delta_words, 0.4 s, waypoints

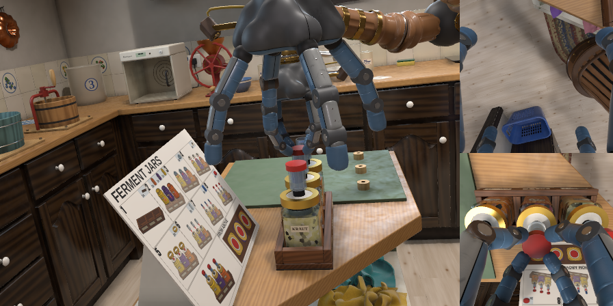R 111 274 992, 1 100 -1, -84 0 -54, 36, tips 0 -29 179, 29 0 179, 0 27 179, -27 0 179. L 66 146 576, 0 100 0, -24 0 97, 195, tips 0 110 179, 110 0 179, 0 -110 179, -110 0 179. Base. Camera 491, -4 26 96, 99 14 0

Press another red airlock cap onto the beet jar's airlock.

R down 6 near 1 close 15t500510495i484500493m500485493r514499494 L right 0 tipaway 0 B500500500
